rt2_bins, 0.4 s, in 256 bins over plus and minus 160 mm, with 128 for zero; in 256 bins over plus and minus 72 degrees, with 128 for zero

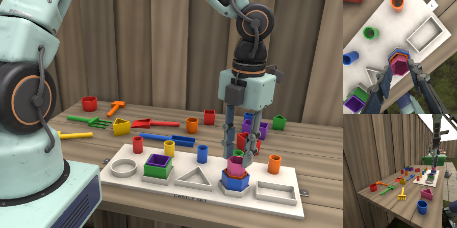R 280 -344 867, 1 1 -100, -50 -87 -1, 36. Base. Camera -315 -345 1202, 89 23 -39, 26 -97 1

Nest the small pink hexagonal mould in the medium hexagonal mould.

0 128 128 109 128 128 128 198 128 128 128
